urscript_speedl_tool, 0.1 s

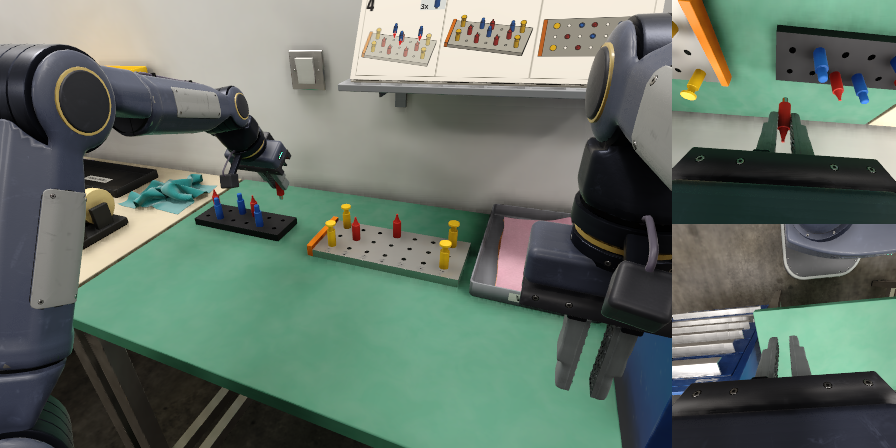R 177 279 226, 0 100 0, -90 0 43, 13. L -142 343 791, 24 82 52, -90 0 43, 15. Base. Camera 451, -3 49 87, 100 7 0

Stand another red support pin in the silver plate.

speedl(in_tool([0.000, 0.000, 0.000, 0.00, 0.00, 0.00]), a=5) # right
rq_move(224) # right
speedl(in_tool([-0.002, -0.046, -0.009, 0.00, 0.00, 0.00]), a=5) # left
rq_move(254) # left
set_base([0.000, 0.000, 0.00])
